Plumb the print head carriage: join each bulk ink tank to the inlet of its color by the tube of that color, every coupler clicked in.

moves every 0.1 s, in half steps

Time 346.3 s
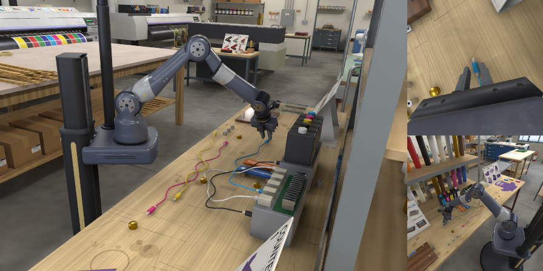C522 R583642603528587541582500443024e499540581

R498518499
R498510499
R498506501
hold
hold
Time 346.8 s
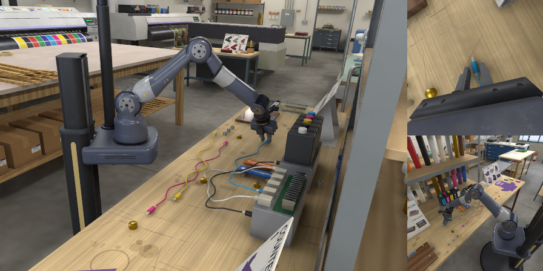C522 R583645603528587541582500443024e500542581

R498498499500500500476
hold
hold
hold
hold
hold
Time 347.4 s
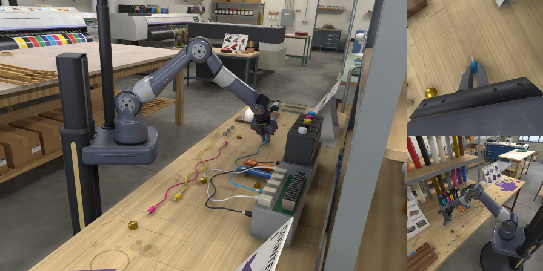C522 R583645603528587541582500443014e500542580

R499486496
R498474494500504500500
R500466492500514500500
R504462491500528500500
R504454482500542500500
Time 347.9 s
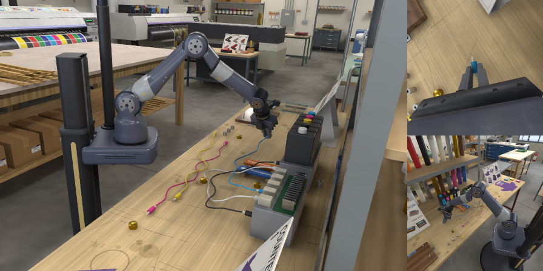C522 R584638601534587537573500432014e497537581

R503446472500552500500
R502446460500556500500
R499456451498558501500
R497470441498558501500
R495484435500556500500
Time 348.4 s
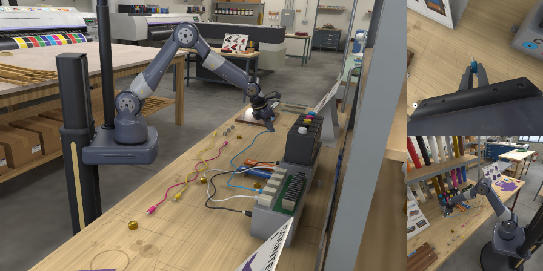C522 R584626588548587514528500404014e487528581

R494494431500556500500
R494502431500558500500
R499508432500558500500
R503514433500558500500
R508516444500550500500
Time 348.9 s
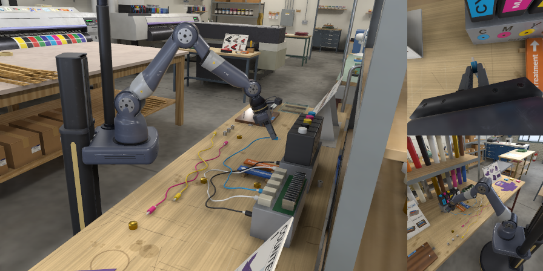C522 R584628570548587488475500403014e487528580

R511518456500542500500
R514520467500526500500
R519522476500512500500
R519518485
R514514490
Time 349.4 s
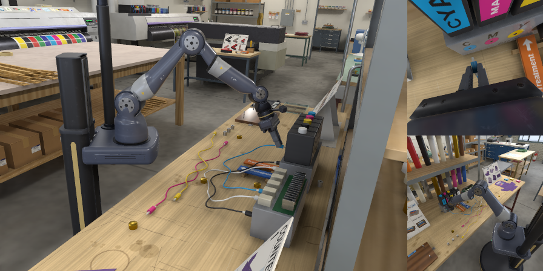C522 R589634563545587480459500409014e493534579

hold
hold
R498498501
hold
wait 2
R511496495
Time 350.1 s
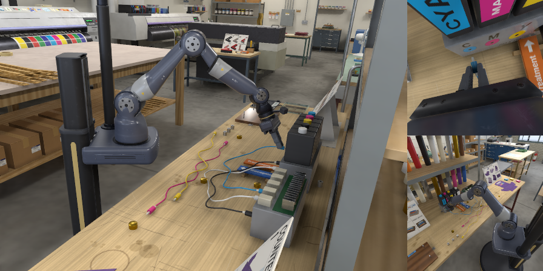C522 R590635563545587480459500409014e494535578

R522496490
R522498488
R518498489
R516496492499500498500
R518498491
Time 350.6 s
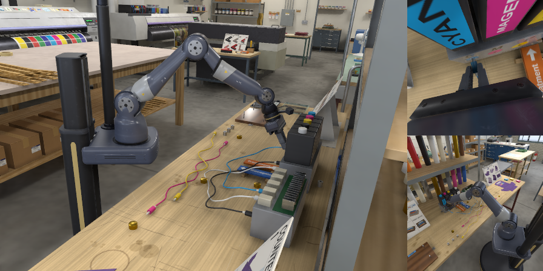C522 R595634560545587480459500409014e498539577

R522498488
R526498487
R522498490
hold
R507498496
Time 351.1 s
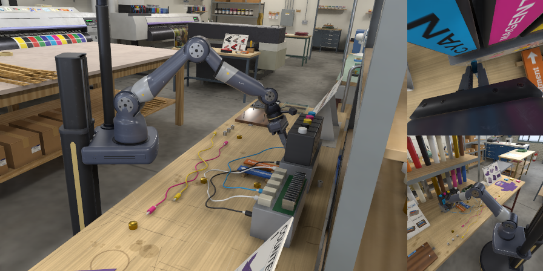C522 R597635560543588480459500409014e499541577

R500498500
R498498501
hold
hold
R498498499499500498511
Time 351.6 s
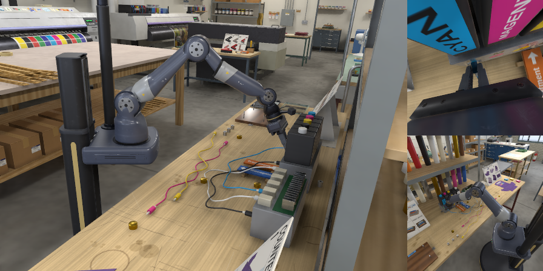C522 R597635560545587480459500409014e498540577

hold
hold
hold
hold
hold
R491490504
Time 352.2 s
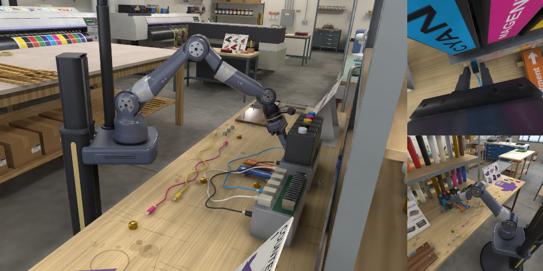C522 R597635559546587480459500409025e498539577

R482480509500498500500
R471472514500486500500
R464468520500474500500
R447462535500462500500
R432462549500452500500
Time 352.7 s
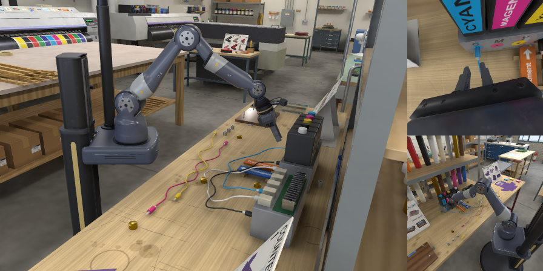C522 R586626566549587490480500402025e489530577

R425472559500446500500
R422486566500444500500
R423496568500444500500
R423502570501446502500
R422504572501444502500
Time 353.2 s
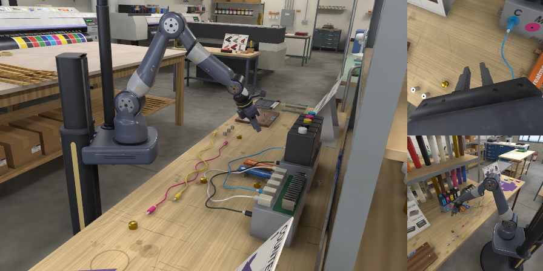C522 R565624585548587515532499405025e474519579

R423504570501444502500
R421504570501444502500
R421504570502446499500
R420504571502444499500
R420506571501444502500
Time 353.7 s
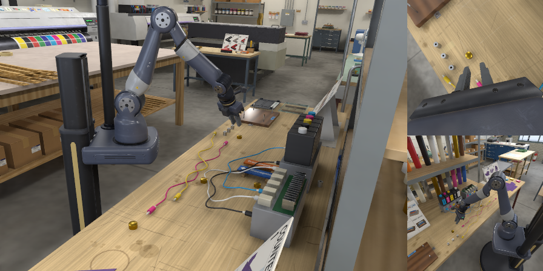C522 R544625604534587537575499434025e466515582

R419508569501444502500
R418514567501444502500
R430522556502450501500
R441528544502458499500
R460530529500472500500
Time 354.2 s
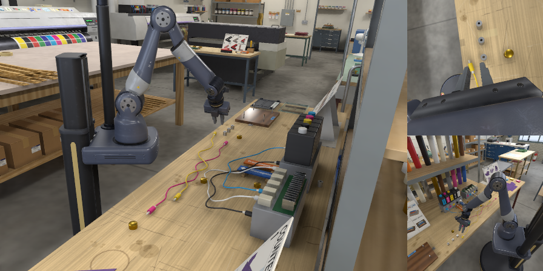C522 R526631619514587548596499473025e464514585

R474528517501486502500
R484524510
R491518504500500500500
R494510502
hold
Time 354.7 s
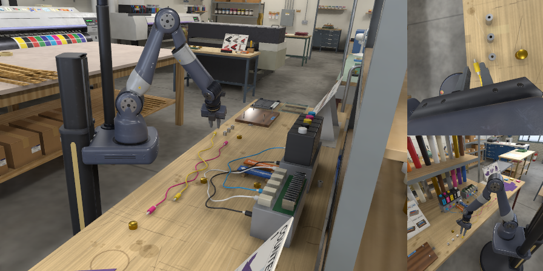C522 R522636621512587548597500476025e468516587

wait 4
R500500500
hold
hold
R500498500
hold
R499500498
R498510499
R498520501500498500500
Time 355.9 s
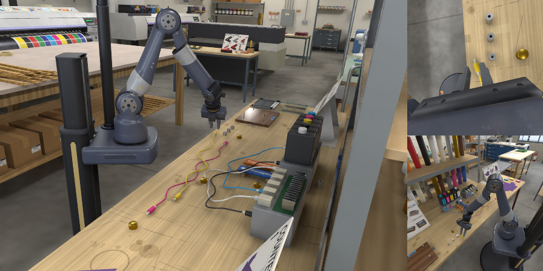C522 R522638622512587549597500476025e469516587

R500526500
R499528498
R498524499
R498520499
R500514500
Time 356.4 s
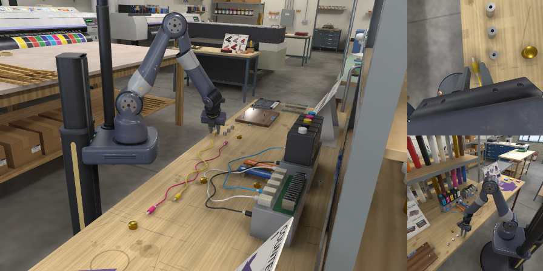C522 R523644622511587549597500477025e475520588

R500508500
hold
hold
R498498499500500500476
hold
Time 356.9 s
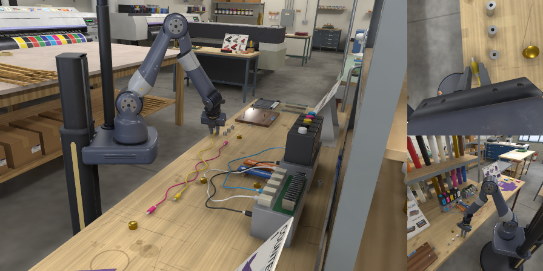C522 R523645622511587549597500477015e476520588

hold
R499500498
hold
hold
R501488498
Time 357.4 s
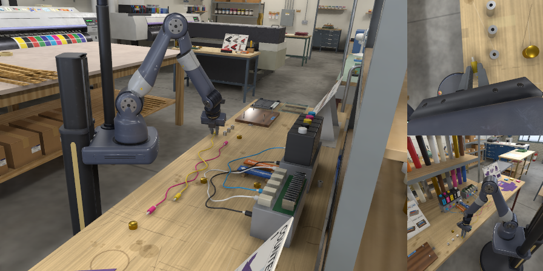C522 R523645622511587549597500477014e476520588

R505474495500502500500
R510458491500514500500
R517444485500526500500
R529430468500540500500
R542426447500550500500
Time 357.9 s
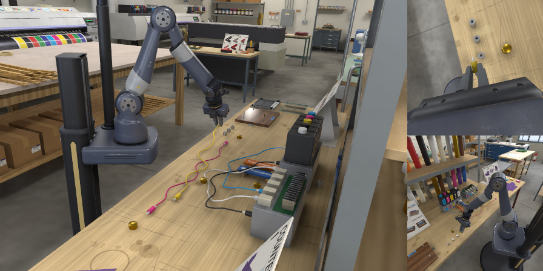C522 R528630616522587545589500455014e464514586

R553446426500554500500
R559472410500556500500
R561492403500554500500
R560500399498554501500
R560504399498554501500
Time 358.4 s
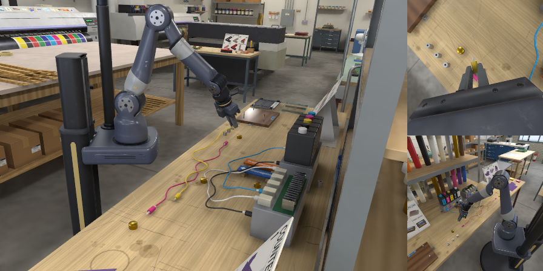C522 R545625591541587528555501417014e461513580

R558504398498554499500
R557506396498556499500
R556504398500556500500
R557504396500556500500
R558506398498554501500
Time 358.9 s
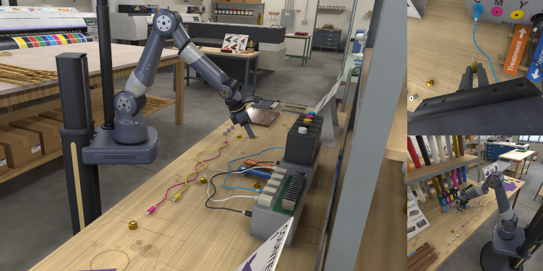C522 R561626563549587504506501400014e470517574

R558508400498554501500
R557512404498554501500
R552518422500546500500
R544522441499538498500
R535524462498522499500
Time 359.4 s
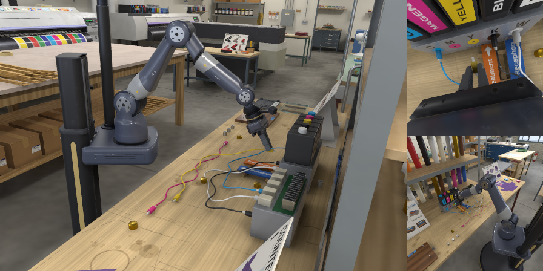C522 R575630542546587483464501407014e482526568

R531524477498510501500
R523520486
R514514492
R505508497
hold
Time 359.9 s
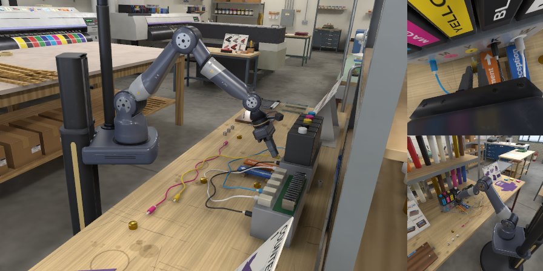C522 R580634539545587481462500408014e489531567

R498498501
hold
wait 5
R505498497500504500500
R514498492501506502500
R518500489501504502500
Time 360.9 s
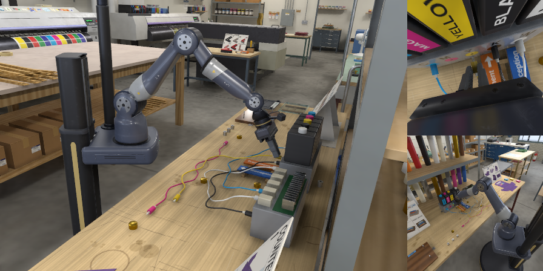C522 R581634538544588480460500408014e490533566

R518498489
R518498491
R518496491
R522496490
R527496487
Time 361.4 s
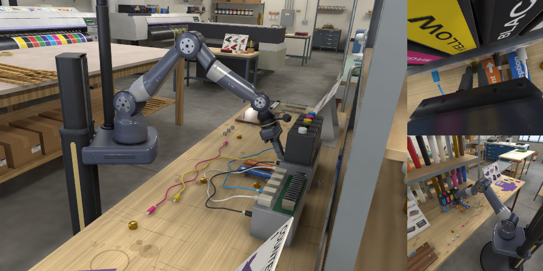C522 R585634536542589481459500409014e493536565

hold
hold
R507496496
R500498500
R498498501
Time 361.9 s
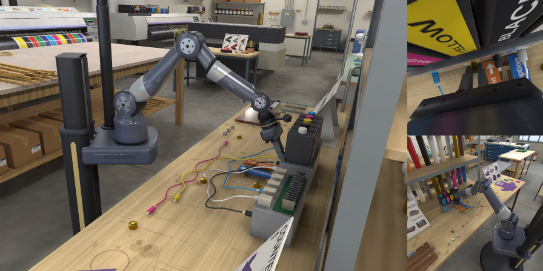C522 R586634536543588480459500409014e493536565

R498498501
hold
hold
R498498501499500498511
hold
R498498501500500500500
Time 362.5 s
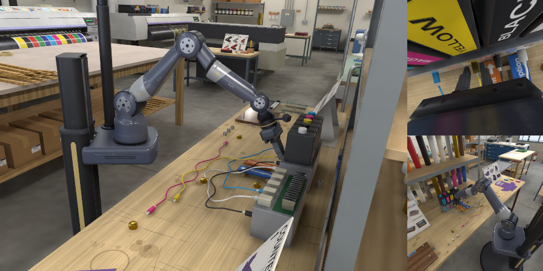C522 R586634536544587480459500409025e493535565

hold
hold
hold
R488490503
R477478506500504500500
R457464509500514500500
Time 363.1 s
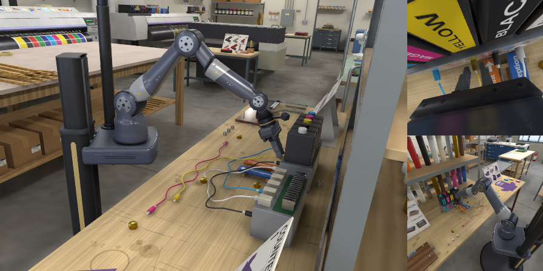C522 R584632537544588480458500409025e490533566

R438456506500524500500
R415460485500534500500
R397470461500542500500
R393484441500544500500
R397496430500544500500
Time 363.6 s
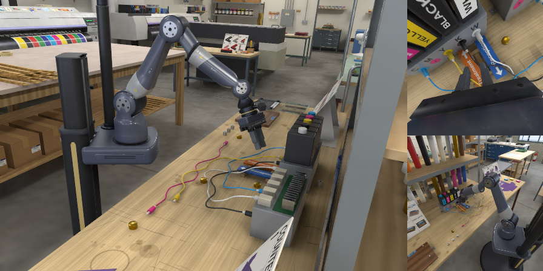C522 R561624530535587467431500428025e475521569

R399504425500544500500
R401504425498544501500
R401504423498542501500
R397504422500544500500
R398504426501544502500
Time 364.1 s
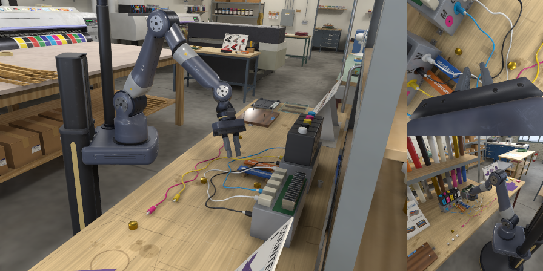C522 R534625509520587455408501461025e466517564

R398504426499544502500
R400504427498544501500
R398504426498544501500
R400506427499542502500
R403508431501542502500
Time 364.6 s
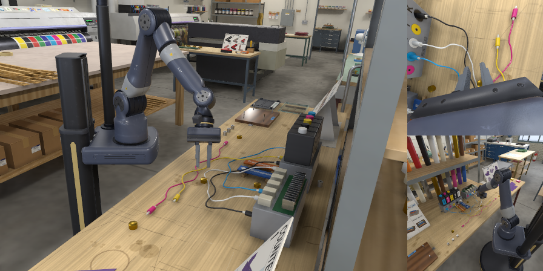C522 R506626489500587451400500501025e460516557

R413518436500540500500
R429528444498534501500
R454532460498522501500
R471532475498512501500
R483526484498506501500
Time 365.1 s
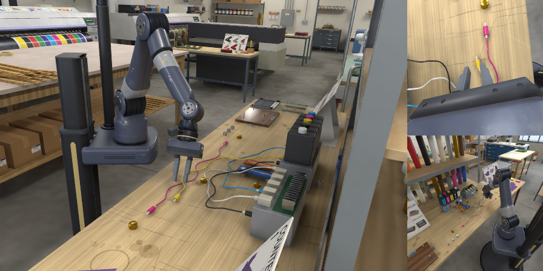C522 R489633476487587452404501527025e459520547

R491520490501502502500
R497510495
hold
hold
hold
R501510502
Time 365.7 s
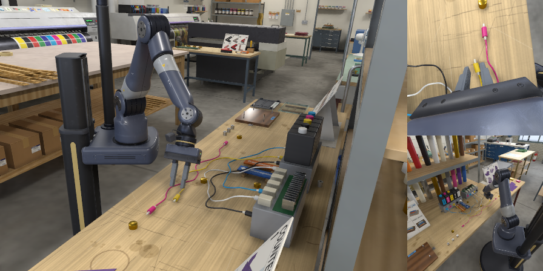C522 R488636474486587452404500528025e461522545

R501520502
R498526501
R498528501
R498526501
R501520502
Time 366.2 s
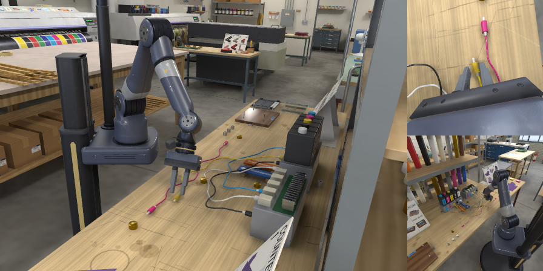C522 R488643474486587452404500528025e463525541

R499512502
R500506500
R500504500
hold
hold
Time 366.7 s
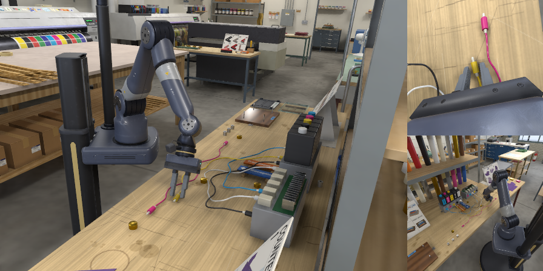C522 R488645474486587452404500528025e464526540

R498498501500500500476
hold
hold
hold
hold
hold
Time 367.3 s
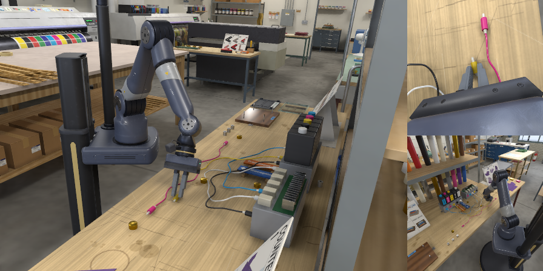C522 R488645474486587452404500528013e464526540

R502486499499498498500
R504472499499496498500
R505456497500484500500
R511442493500470500500
R516422492500458500500
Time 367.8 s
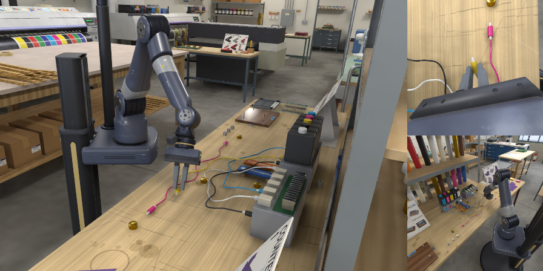C522 R490636473493587451401500515013e459521545

R522408490500448500500
R539406483500444500500
R555422475500442500500
R576454467500442500500
R591484461500442500500
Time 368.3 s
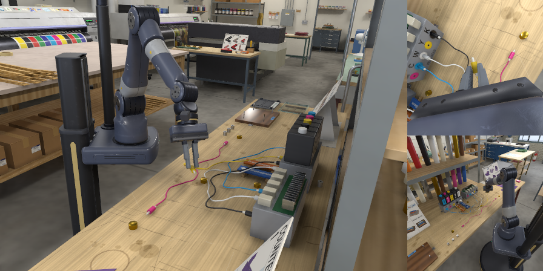C522 R503615468518587454406500465014e452516551

R599508459498440501500
R599520461498440499500
R596532464499442498500
R588542466500442500500
R574550474500446500500
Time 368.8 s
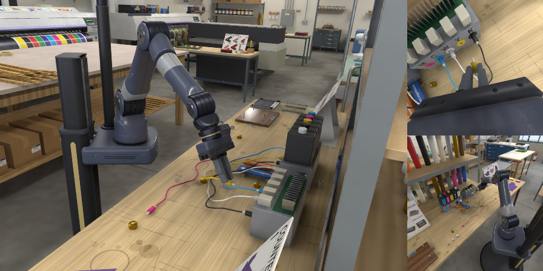C522 R529621458539587470439500421014e463529535

R555552481499456498500
R538548488499472498500
R523540492500488500500
R515530496500496500500
R512520497
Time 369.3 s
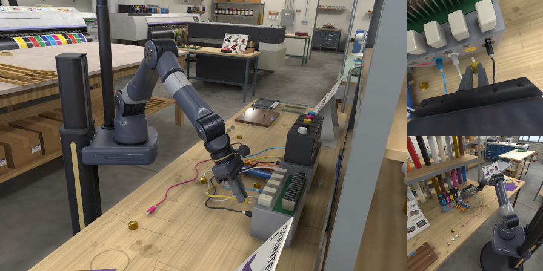C522 R539633454545587480458500409014e470540525

R504510501
R501502502
hold
hold
R507500496
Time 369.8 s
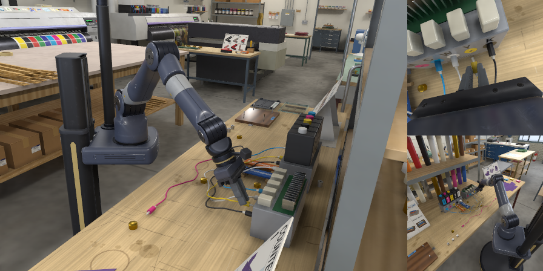C522 R540634454545587480458500409014e470541525

R516500492
R520498490501498502500
R519498493
R519498493
R519498493
